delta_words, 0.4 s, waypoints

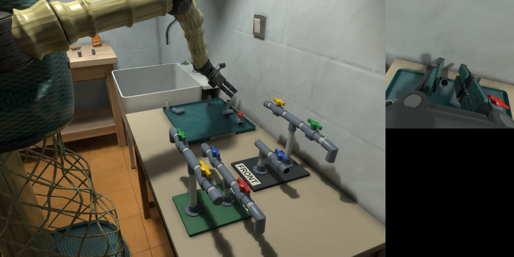R 190 535 1384, 67 71 22, 31 0 -95, 35. Base. Camera 653, -1 48 88, 100 2 0

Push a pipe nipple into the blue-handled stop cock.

R left 1 down 56 B500500500
